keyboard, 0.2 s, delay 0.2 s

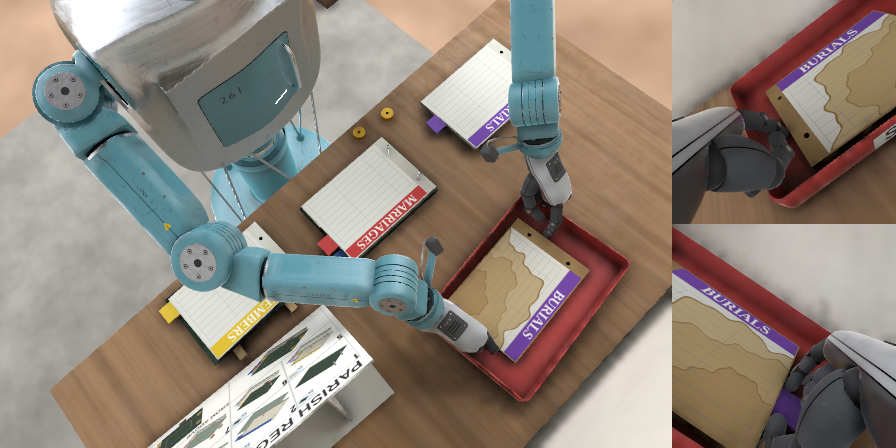R 135 890 118, 19 98 10, 74 -7 -67, 16, tips 17 26 106, 17 70 108, 6 45 65. L 256 870 337, -20 98 -1, -73 -14 67, 0, tips 33 -78 94, 32 -109 121, 5 -40 64. Base. Camera 1711, -10 94 34, 99 10 0

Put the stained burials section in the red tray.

R> z14 thumb -3 -5 0 middle 0 -1 5
